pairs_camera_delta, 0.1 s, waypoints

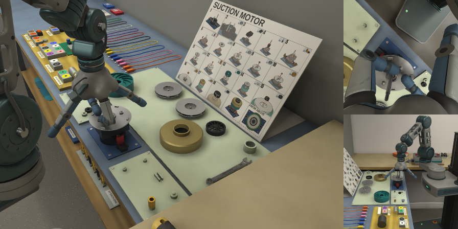R -186 19 809, 0 82 58, -54 -49 69, 12, tips 0 -17 129, 124 0 139, 0 14 127, -124 0 138. Base. Camera 1349, 1 -81 -58

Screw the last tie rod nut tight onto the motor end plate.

position x=-13 y=+5 z=-5 rotation rx=+0.3 ry=-1.0 rz=-0.3 grip=-4 thumb thumb_x=+0 thumb_y=+3 thumb_z=-2 index index_x=-1 index_y=+0 index_z=+0 middle middle_x=+0 middle_y=-1 middle_z=-1 | base forward=+0 left=+0 turn_left=-0.1
